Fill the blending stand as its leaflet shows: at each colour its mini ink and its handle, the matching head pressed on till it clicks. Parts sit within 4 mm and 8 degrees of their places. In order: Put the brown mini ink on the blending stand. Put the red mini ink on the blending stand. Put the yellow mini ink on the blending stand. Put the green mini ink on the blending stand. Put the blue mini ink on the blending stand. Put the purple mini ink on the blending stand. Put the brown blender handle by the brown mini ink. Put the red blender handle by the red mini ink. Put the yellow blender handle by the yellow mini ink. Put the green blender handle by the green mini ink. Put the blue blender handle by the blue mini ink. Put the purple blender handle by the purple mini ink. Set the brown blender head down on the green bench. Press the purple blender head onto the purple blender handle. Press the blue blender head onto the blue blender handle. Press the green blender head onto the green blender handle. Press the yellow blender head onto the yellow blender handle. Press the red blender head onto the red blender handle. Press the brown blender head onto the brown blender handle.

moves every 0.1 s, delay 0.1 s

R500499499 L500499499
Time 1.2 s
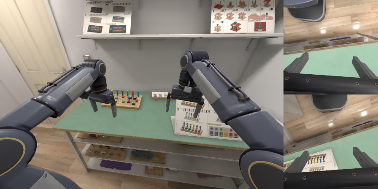C529 R546573336500600500406500535110e560547266 L453581347500600500406500535110e434544274 E520528

R500498499 L500498499
R501495499e500495500 L501495499e500496500
R501491498e501490499 L501490498e500490500
R500486498e501485499 L500486498e500486500
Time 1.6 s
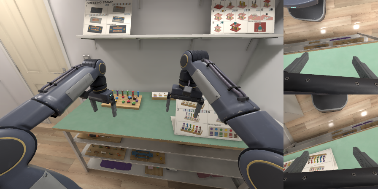C529 R546573336500600500406500534110e560547266 L453581346500600500406500535110e434544274 E520528

R500482499e500482500 L500482499e500482500
R501478499e500479501 L501478499e500479501
R501475499e499480502 L501475499e501479501
R501472499e496479501 L500472499e501479502
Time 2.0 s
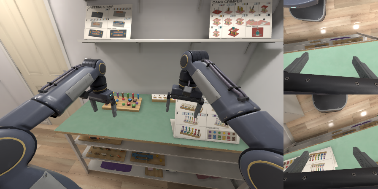C529 R546572336500600500406500535110e560547267 L453581346500600500406500535110e434544274 E520528

R500474499e496478500 L500474499e501478501
R500475498e498477499 L501475498e500477501
R501477498e501477500 L501476498e500477500
R501478499e502479500 L500478499e500478500
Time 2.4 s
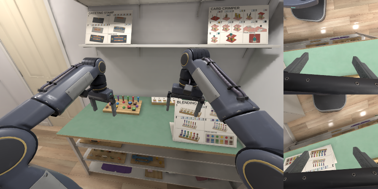C529 R546571336500600500406500534110e559547267 L453580346500600500406500534110e434544274 E520528

R501475499e499478500 L500476499e500478501
R500476499e498478499 L501476499e500478501
R500475498e500477500 L501475498e500477501
R500477499e501478500 L501476498e500478500
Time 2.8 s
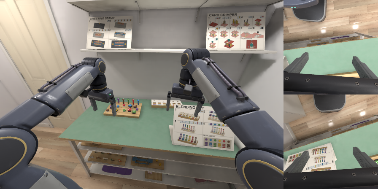C529 R546571336500600500406500534110e559547267 L453580347500600500406500535110e434544274 E520528

R501476499e500478500 L500476499e500478500
R501476499e500478500 L500476499e500477501
R500477498e501478500 L500477499e500478500
R500477498e502478500 L501477498e500478500
